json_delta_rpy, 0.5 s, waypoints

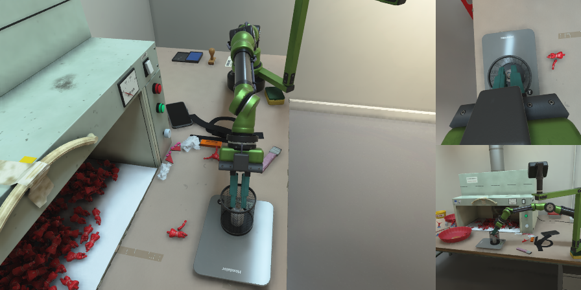R 468 564 106, 37 45 -81, 77 -64 0, 13. Camera 714 863 615, -41 -63 -66, -83 55 -1

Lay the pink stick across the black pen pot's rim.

{"arm": {"position": {"x": -43.4, "y": -35.6, "z": 48.1}, "rotation": {"roll": 0.0, "pitch": -0.1, "yaw": -0.4}, "grip": 0.46}}
